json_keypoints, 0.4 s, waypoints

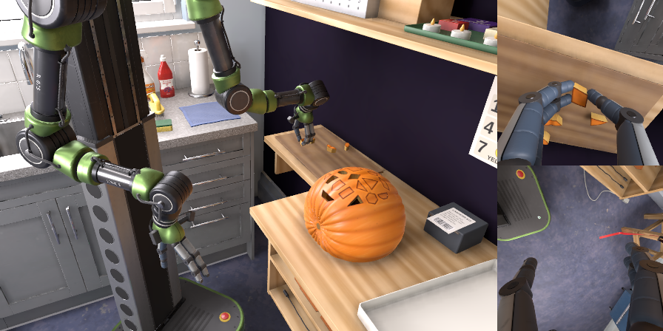R 258 -203 67, 30 -6 -95, 94 -14 31, 126, tips 0 -75 146, 12 74 147, -12 74 147. L 277 608 69, 3 1 -100, -88 48 -2, 18, tips 0 18 145, 12 -17 147, -12 -18 147. Base. Camera 729 -716 778, -40 76 -52, 88 47 -1
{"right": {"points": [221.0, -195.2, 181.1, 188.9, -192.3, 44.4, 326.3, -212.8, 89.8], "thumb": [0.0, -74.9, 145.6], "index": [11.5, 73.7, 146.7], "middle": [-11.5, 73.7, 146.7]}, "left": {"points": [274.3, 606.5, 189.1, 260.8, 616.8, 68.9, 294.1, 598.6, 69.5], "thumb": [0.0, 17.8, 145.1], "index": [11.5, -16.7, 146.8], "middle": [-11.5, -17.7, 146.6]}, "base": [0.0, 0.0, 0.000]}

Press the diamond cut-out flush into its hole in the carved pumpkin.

{"right": {"points": [221.0, -195.6, 181.0, 189.0, -192.6, 44.3, 326.3, -213.2, 89.7], "index": [11.5, 73.6, 146.8], "middle": [-11.5, 73.6, 146.8]}, "left": {"points": [306.5, 510.5, 203.0, 326.6, 523.1, 84.8, 348.7, 522.4, 90.7], "thumb": [0.0, 9.7, 142.1], "index": [11.5, -7.9, 143.8], "middle": [-11.5, -10.9, 144.8]}, "base": [0.1, -0.1, 0.000]}
